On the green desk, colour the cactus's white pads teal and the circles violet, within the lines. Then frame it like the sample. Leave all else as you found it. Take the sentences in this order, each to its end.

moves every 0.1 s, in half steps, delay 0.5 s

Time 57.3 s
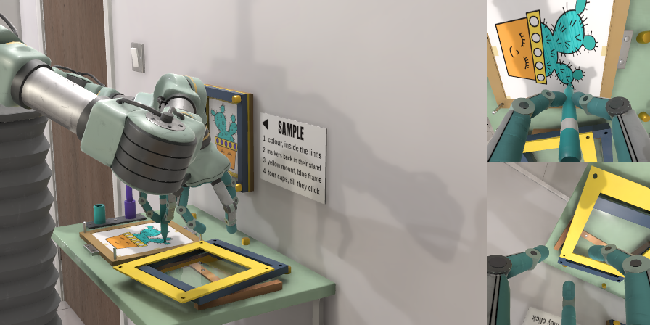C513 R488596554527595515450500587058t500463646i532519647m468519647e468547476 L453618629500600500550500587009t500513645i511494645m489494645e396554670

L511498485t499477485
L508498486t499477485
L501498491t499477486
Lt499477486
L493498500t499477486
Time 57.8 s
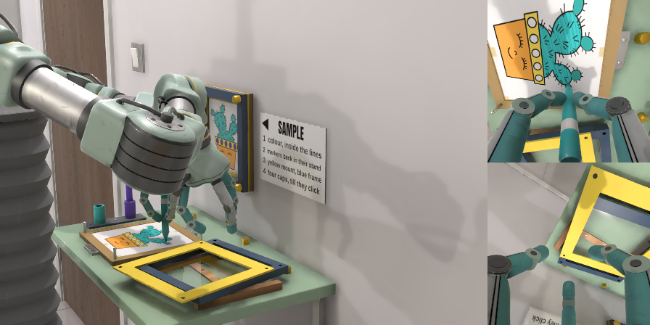C513 R488596554527595515450500587058t500463646i532519647m468519647e468547476 L454618629500600500550500587009t500513645i511494645m489494645e397554670

L488498506t499477486
L483496513t499477486
L487492511t499477486
L493488507t499477486
L499480502t499477486
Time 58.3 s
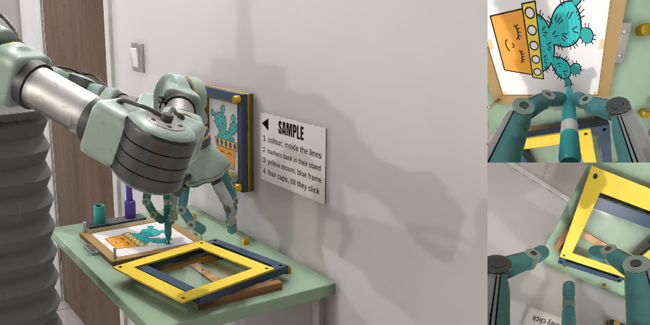C513 R488596554527595515450500587058t500463646i532519647m468519647e468547476 L456618627500600500550500587009t500513645i511494645m489494645e399554668

L500474500t499477486
L501464498t499477486
L500458497t499477486
L500462497t499477486
L498470499t499477486
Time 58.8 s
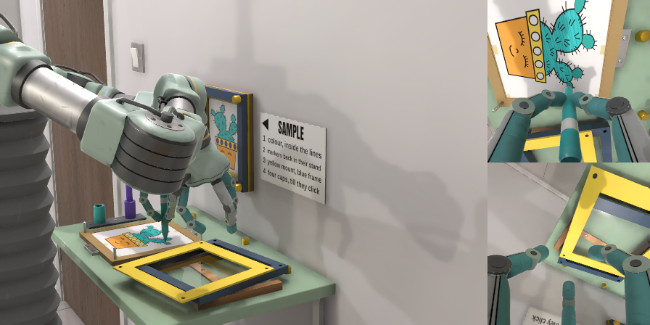C513 R488596554527595515450500587058t500463646i532519647m468519647e468547476 L454617629500600500550500587009t500513645i511494645m489494645e397553670

Lt499477486
Lt499477486
Lt499477486
Lt499477486
Lt499477486
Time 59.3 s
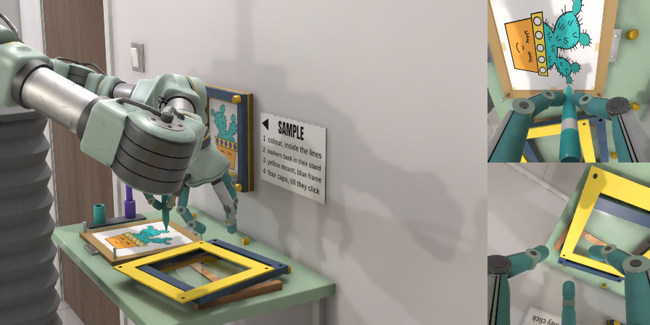C513 R488596554527595515450500587058t500463646i532519647m468519647e468547476 L455610628500600500550500587009t500513645i511494645m489494645e399549671

L496496502t499477486
L490494507t499477486
L478490516t499477486
L462486532t499477486
L447482546t499477486
L430478563t499477486
L418478572t499477486e418490562
L410482580t499477486
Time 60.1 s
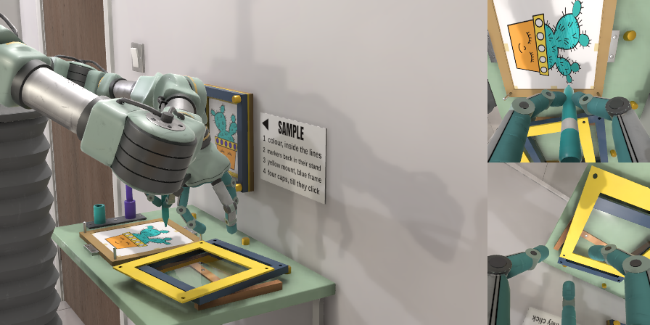C513 R488596554527595515450500587058t500463646i532519647m468519647e468547476 L454608629500600500550500587009t500513645i511494645m489494645e399547672

L406486582t499477485
L405490584t499477485
L405492584t499477486
L405494584t499477486
L407496584t499477486
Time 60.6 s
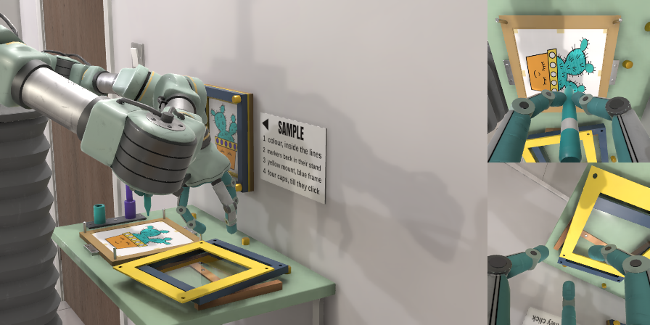C513 R488596554527595515450500587058t500463646i532519647m468519647e468547476 L442605641500600500550500587009t500513645i511494645m489494645e388544682

L416500575t499477485
L429506564t499477485
L450522542t499477485
L470538525t499477486
L486552509t499477486
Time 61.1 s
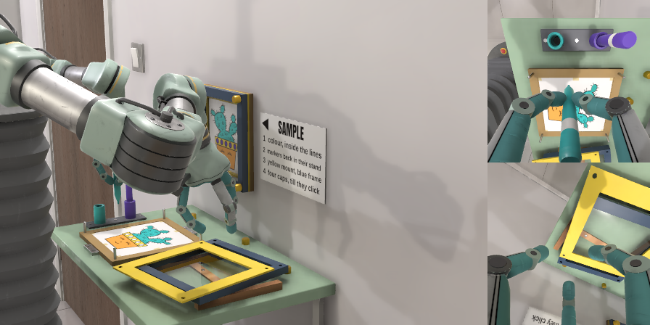C513 R488596554527595515450500587058t500463646i532519647m468519647e468547476 L421603659500600500550500587009t500513645i511494645m489494645e363542694

L496554502t499477486
L498548499t499477485
L498538499t499477485
L498528499t499477486
L497520498t499482490i481510487m522516483
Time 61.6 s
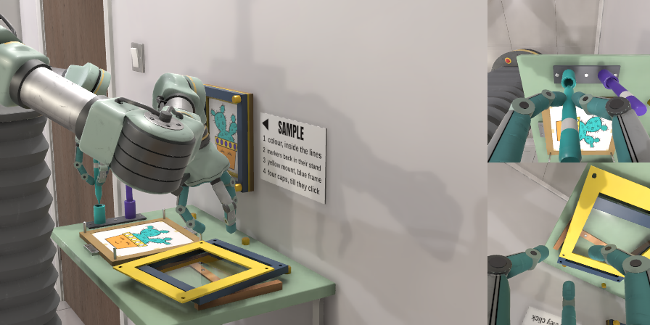C513 R488596555527595515450500587058t500463646i532519647m468519647e468548476 L409608670500600500550500586009t500513645i511494645m489494645e345540698

L498512499t500494497i493504496m508506495
Lt500501500i501500500m499500500
Lt500502500i502499500m498499500
Lt500503500i502498500m498499500
Lt500503500i503498500m497498500
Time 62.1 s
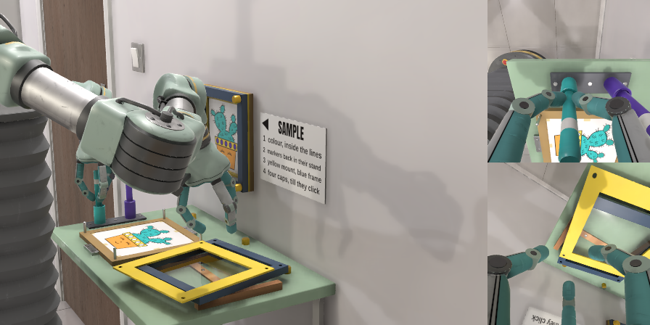C513 R488596555527595515450500587058t500463646i532519647m468519647e468548476 L409617671500600500550500586010t500513645i511494645m489494645e344545696

Lt500508501i507495501m493496501
Li507496501m493496501
Li506497501
Lt500502500
Lt500501500i502499500
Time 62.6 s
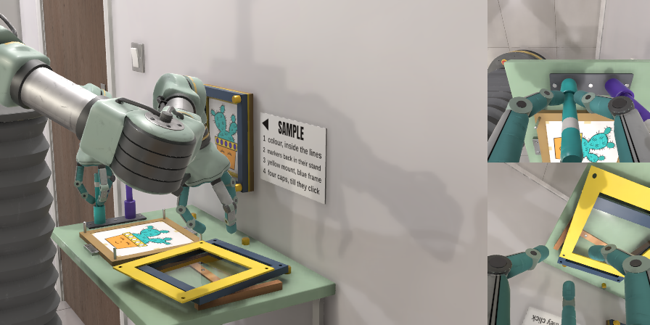C513 R488596555527595515450500587058t500463646i532519647m468519647e468548476 L409619671500600500550500587016t500517646i513493645m486492645e345546696

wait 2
L498486499
L498472499
L498448499
L498428499
L498406499
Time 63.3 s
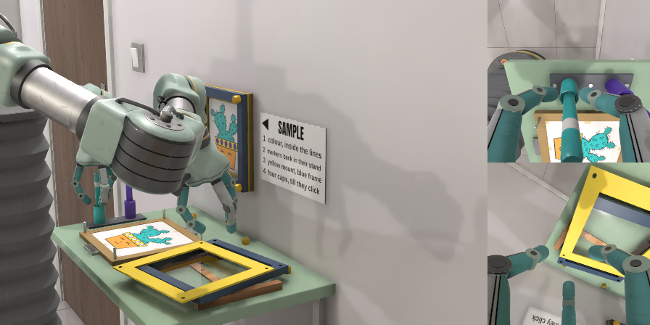C513 R488596555527595515450500587058t500463646i532519647m468519647e468548476 L409619671500600500550500587033t500524646i521488646m479488646e345546696

L503394502
L525404516
L553428533
L578462546
L585490549e570510489
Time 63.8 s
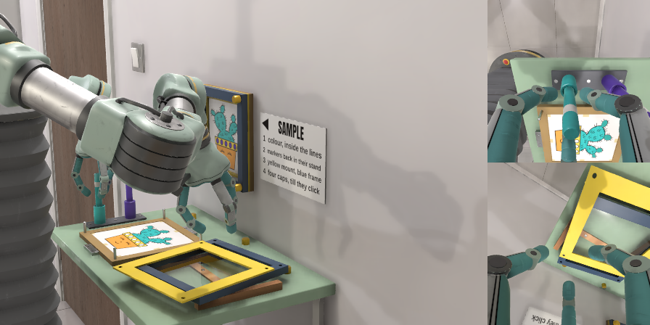C513 R488596555527595515450500587058t500463646i532519647m468519647e468548476 L409612671500600500550500587033t500525646i522488646m479488646e344543697

L566522538e555528485
L540546524
L515564511
L502572501
L497572500
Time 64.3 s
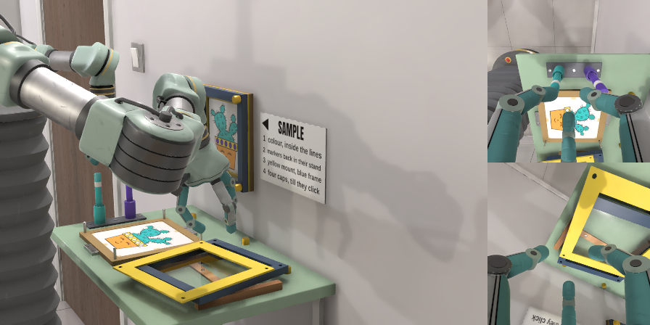C513 R488596554527595515450500587058t500463646i532519647m468519647e468548476 L416594675500600500550500587033t500525646i522488646m479488646e350533699

L498568499
L498552499
L498534499
L498516499
hold
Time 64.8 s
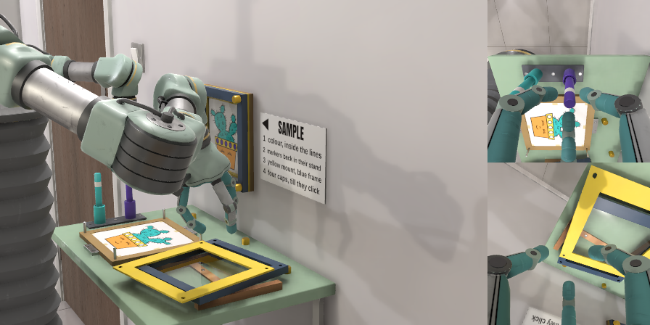C513 R488596555527595515450500587058t500463646i532519647m468519647e468548476 L426604681499600500550500587033t500525646i522488646m479488646e357541696

hold
hold
hold
hold
L498504499
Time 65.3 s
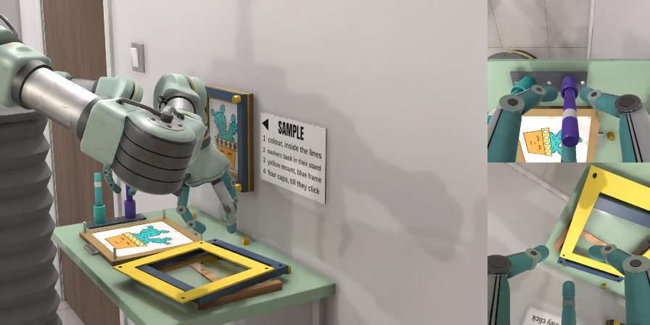C513 R488596555527595515450500587058t500463646i532519647m468519647e468548476 L426615681500600500550500586033t500525646i522488646m479488646e357547694

L500510497
L501516498
L501514498
hold
L498502499
hold
Lt500496500i497501500m502502500
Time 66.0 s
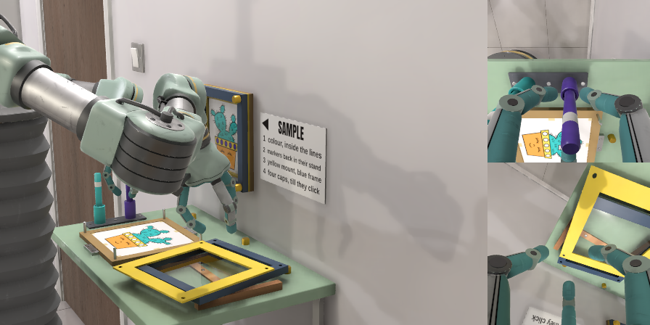C513 R488596555527595515450500587058t500463646i532519647m468519647e468548476 L426616681500600500550500587033t500525646i522488646m479488646e357548694

Lt500488500i490505500m509505500
hold
Lt500498499i498501499m502501499
L498498499t500495498i494504497m507504497
Lt500499500i500501500m500500501
Lt500496499i496503499m504502499
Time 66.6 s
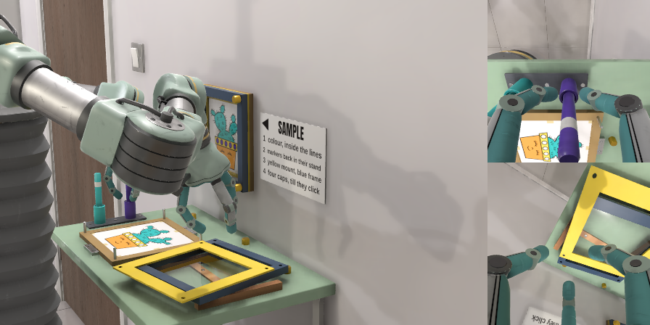C513 R488596555527595515450500587058t500463646i532519647m468519647e468548476 L426618681500600500550500587033t500524646i522488646m479488646e358549693

Lt500494497i492505496m507504496
Lt500493497i491505496m509505495
hold
Lm507504496
hold
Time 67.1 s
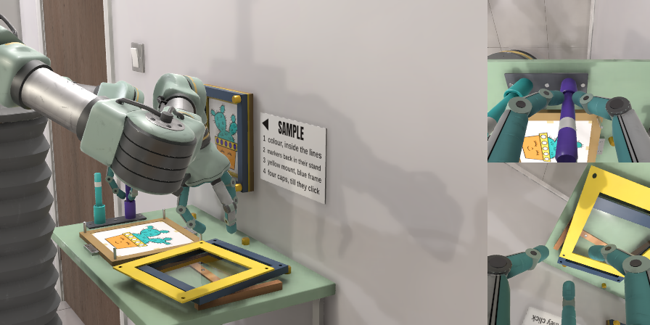C513 R488596555527595515450500587058t500463646i532519647m468519647e468548476 L426619681500600500550500587014t500514646i513492646m487492646e358549693

hold
L498484499t500488493i484509490m515509491
L498468499t500480488i474514481m525514482
L498446499t500477485i471516477m528516478
L498432496
L499428487t500478486m528516478
L500434473
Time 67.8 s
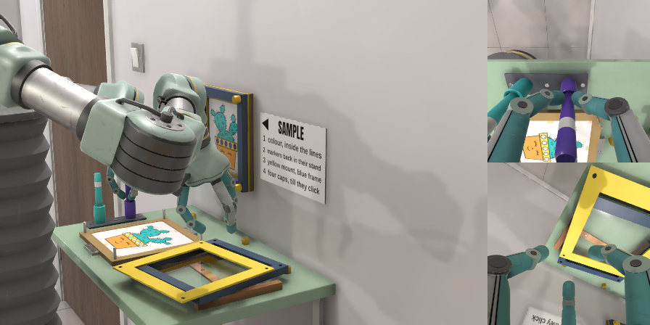C513 R488596555527595515450500587058t500463646i532519647m468519647e468548476 L426619681500600500550500587012t500513646i512493646m488493645e358549693

L503460441
L508488410
L511510382
L513516376
L511518382
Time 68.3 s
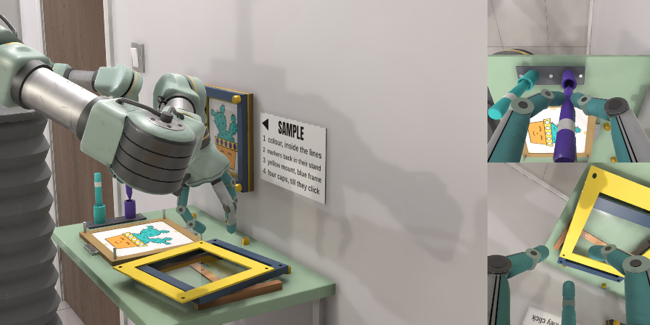C513 R488596555527595515450500587058t500463646i532519647m468519647e468548476 L427607680500600500550500587009t500511645i512493645m489493645e358543695

L508520400
L505522425
L503526448e528532476
L501532471
L499536484
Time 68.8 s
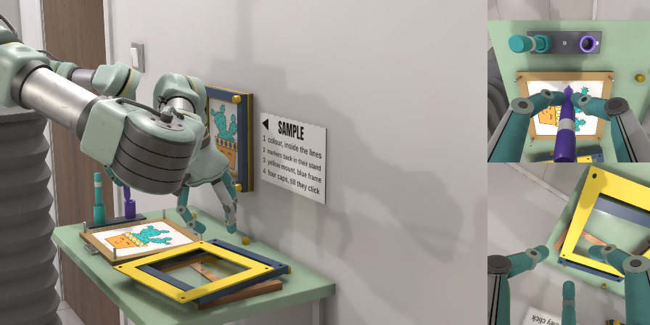C513 R488596555527595515450500587058t500463646i532519647m468519647e468548476 L429606659500600500550500587009t500511645i512493645m489493645e366543693

L498534496
L497528498
L497516500i471515477
hold
hold
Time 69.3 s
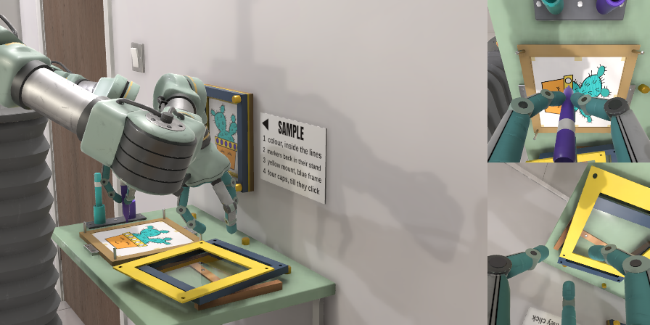C513 R488596554527595515450500587058t500463646i532519647m468519647e468548476 L430612645500600500550500587009t500511645i512493645m489493645e374549688

hold
L497500500
L497504500
L497506500
L497504500
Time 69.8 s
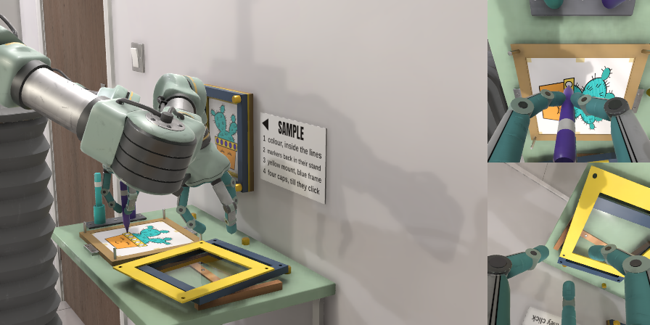C513 R488596554527595515450500587058t500463646i532519647m468519647e468548476 L430617645500600500550500587009t500511645i511493645m489493645e374553686

hold
L497500500
hold
hold
L500500497
L501498498
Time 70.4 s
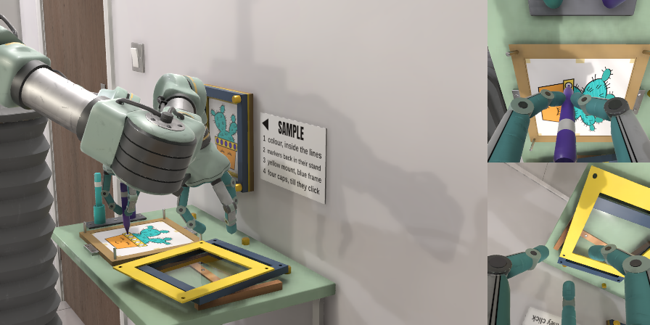C513 R488596554527595515450500587058t500463646i532519647m468519647e468548476 L430618645500600500550500586009t500511645i511493645m488493645e373553686

L503498500
L502498504
Lt500479487i470514477m529515477
L498498506
L494498505
L491498506
L489498502
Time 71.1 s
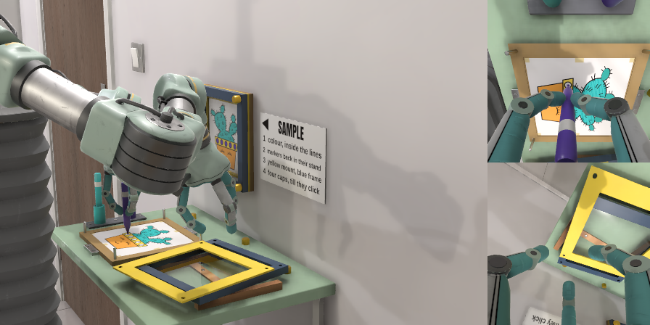C513 R488596554527595515450500587058t500463646i532519647m468519647e468548476 L431618645500600500550500587009t500511645i511493645m488493645e374553686

L488498499
L489498495
L491498491
L495498489
L500498490
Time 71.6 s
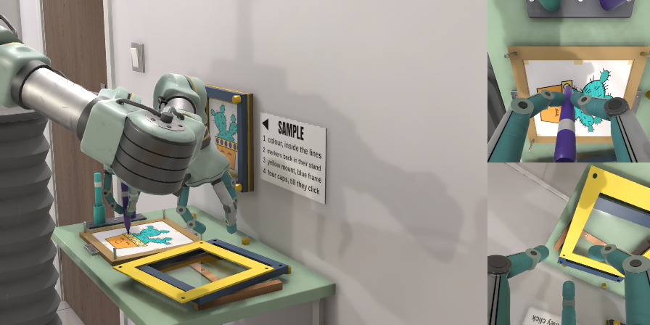C513 R488596554527595515450500587058t500463646i532519647m468519647e468548476 L430618646500600500550500587009t500511645i511493645m488493645e373553686

L503498492
L506498495
L507498497
L508498503
L505498506
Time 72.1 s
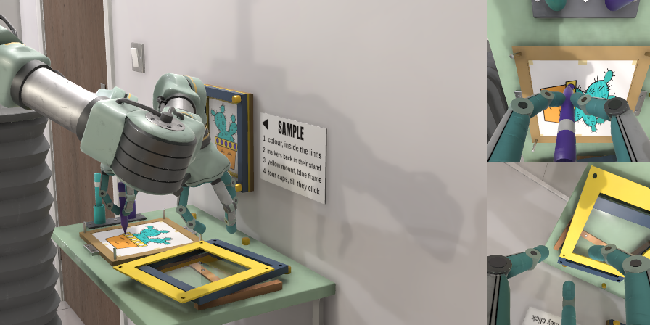C513 R488596554527595515450500587058t500463646i532519647m468519647e468548476 L429618645500600500550500587009t500511645i511493645m488493645e372553687

L503498510
L499498509
L496498509
L491498506
L488498503
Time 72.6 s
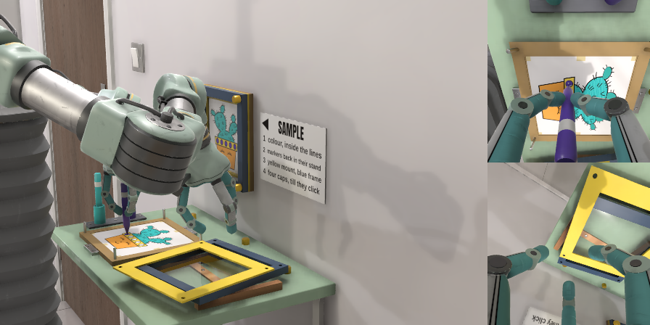C513 R488596554527595515450500587058t500463646i532519647m468519647e468548476 L430618644500600500550500586009t500511645i511493645m489493645e374553686

L487498498
L489498495
L494498491
L500498490
L503498492
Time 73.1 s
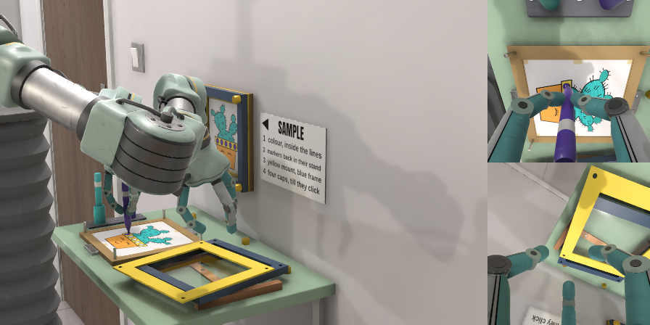C513 R488596554527595515450500587058t500463646i532519647m468519647e468548476 L430618646500600500550500587009t500511645i511493645m488493645e373553686

L507498497
L505498504
L501498506
L496498505
L495498504
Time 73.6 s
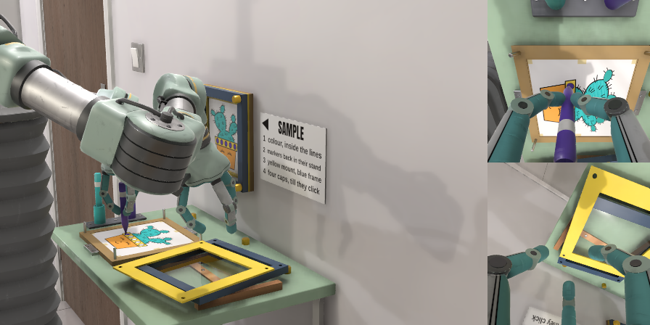C513 R488596554527595515450500587058t500463646i532519647m468519647e468548476 L429618644500600500550500587009t500511645i511493645m488493645e373553686

L494494501
L497490498
L507488480
L517490466
L516498467t500480488m530515476
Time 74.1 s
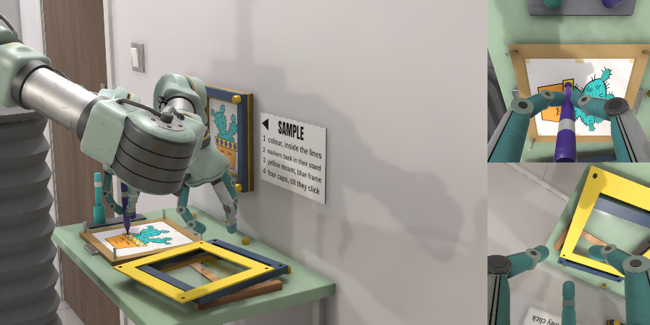C513 R488596554527595515450500587058t500463646i532519647m468519647e468548476 L430618645500600500550500587009t500511645i511493645m488493645e374553686

L508504481
L501506496
L498504499
L497502500
hold
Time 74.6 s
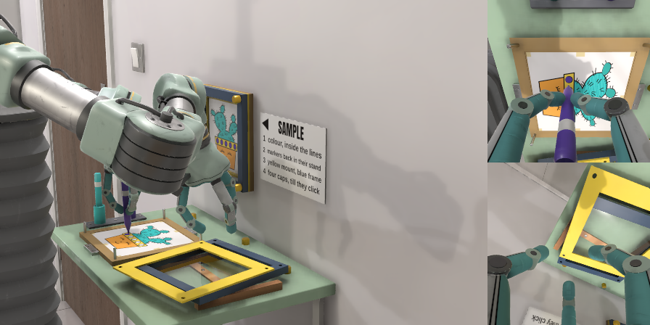C513 R488596555527595515450500587058t500463646i532519647m468519647e468548476 L432616642500600500550500587009t500511645i511493645m489493645e376552685

hold
L501498498
L503498500
L503498502
L501498506
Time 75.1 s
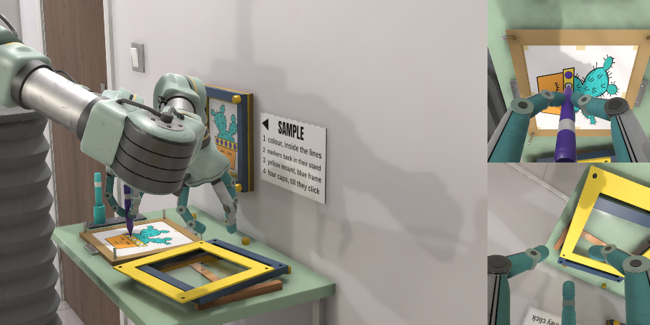C513 R488596554527595515450500587058t500463646i532519647m468519647e468548476 L433618640500600500550500587009t500511645i511493645m489493645e378553684

L498498506
L494498505
L490498503
L489498502
L490498497
L489498495
